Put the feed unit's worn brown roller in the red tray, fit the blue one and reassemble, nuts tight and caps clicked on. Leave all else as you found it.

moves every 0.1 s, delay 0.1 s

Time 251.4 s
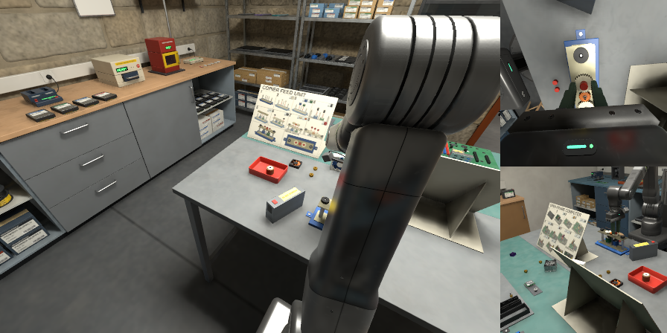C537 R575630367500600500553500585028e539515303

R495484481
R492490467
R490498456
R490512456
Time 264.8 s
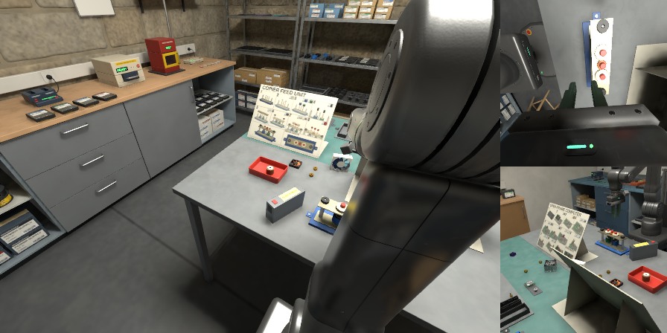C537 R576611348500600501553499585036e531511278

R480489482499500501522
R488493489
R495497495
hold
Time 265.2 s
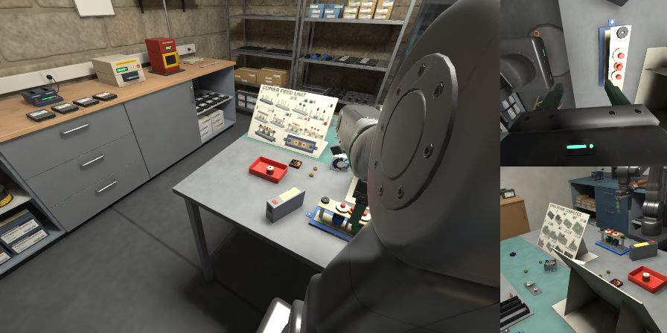C537 R567605340500600500553500585080e527512265

hold
hold
hold
hold
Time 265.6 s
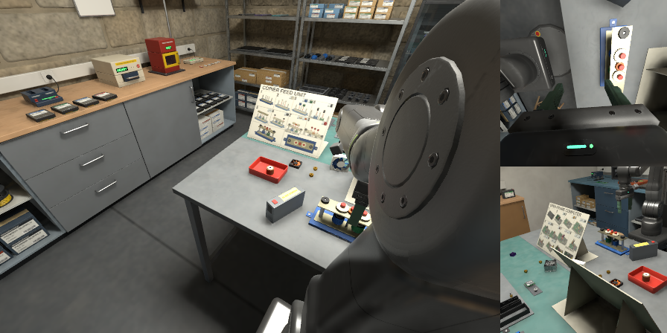C537 R567605340500600500553500585080e527512264

hold
hold
hold
hold
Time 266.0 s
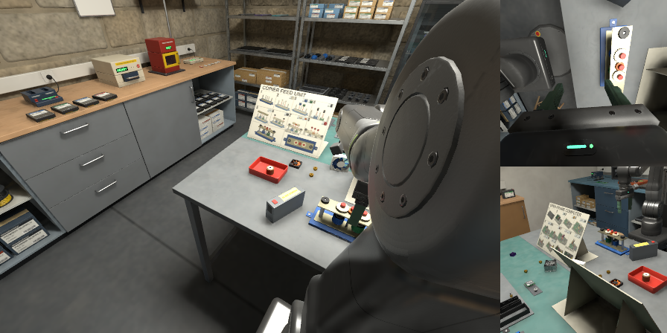C537 R567605340500600500553500585080e527512264

hold
hold
hold
hold
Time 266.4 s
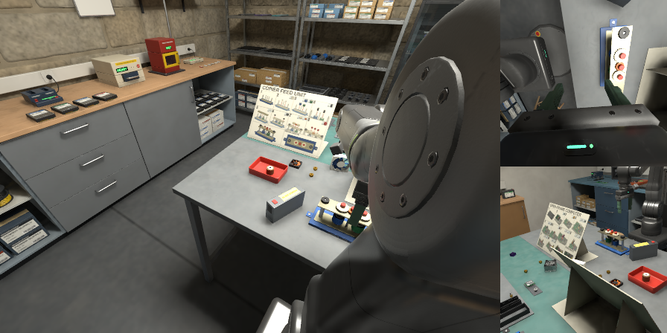C537 R567605340500600500553500585080e527512264

done
